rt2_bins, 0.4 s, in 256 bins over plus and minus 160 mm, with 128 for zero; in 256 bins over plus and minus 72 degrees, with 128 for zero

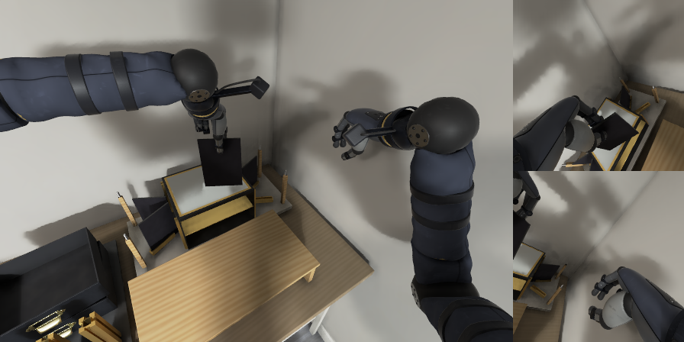R 559 -200 384, 34 6 -94, 92 16 35, 18, tips 15 30 124, 24 63 125, 7 63 126, -10 40 66, -21 39 60. L 593 81 369, -1 0 -100, -100 -6 1, 0, tips 15 -38 124, 24 -54 126, 6 -54 125, -10 -43 56, -22 -41 51. Base. Head -1 40. Camera 135 -1 681, 76 -1 -65, -1 -100 0

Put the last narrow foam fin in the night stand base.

0 128 128 128 128 128 128 207 128 128 128 128 128 128 128 128 128 128 128 128 128 128 128 197 79 117 128 128 129 255 128 128 128 128 128 128 128 128 128 128 128 128 128 128 128 128 128 128 128 128
